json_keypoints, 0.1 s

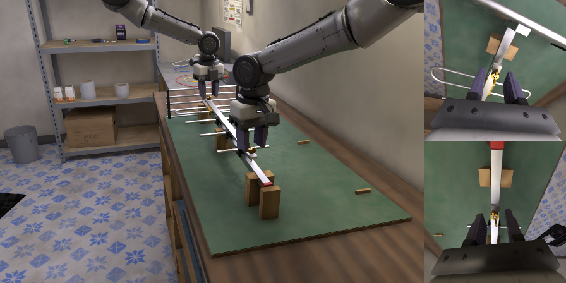R 6 -302 141, 0 0 -100, -98 -18 0, 37. L 22 138 140, 0 0 -100, 99 14 0, 36. Base. Camera -277 -950 463, 25 87 -41, 96 -28 0
{"right": {"points": [5.3, -301.8, 261.0, 33.7, -296.8, 141.1, -22.3, -307.2, 140.9]}, "left": {"points": [21.5, 137.3, 260.2, 49.4, 141.7, 140.2, -6.2, 133.7, 140.2]}, "base": [0.0, 0.0, 0.000]}

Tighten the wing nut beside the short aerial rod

{"right": {"points": [5.2, -301.8, 261.0, 15.5, -300.2, 141.1, -4.2, -303.8, 141.0]}, "left": {"points": [21.3, 136.3, 260.2, 31.4, 138.1, 140.2, 11.5, 135.3, 140.2]}, "base": [0.1, -0.2, 0.000]}
